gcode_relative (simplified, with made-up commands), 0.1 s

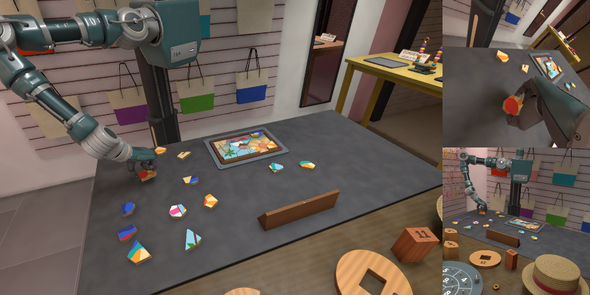R 207 -322 40, 0 0 -100, -5 100 0, 27, tips 15 17 124, 15 75 125, 7 43 71, -10 41 63, -21 40 57. Base. Camera 807 -600 562, -53 62 -58, 77 64 -3

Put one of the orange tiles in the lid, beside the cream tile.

G91 G1 X5.9 Y12.7 Z4.6 A0.0 B-0.1 C0.8 S12.3
M100 (index) 0.3 -1.6 0.2
M100 (little) -0.4 -0.1 -1.6
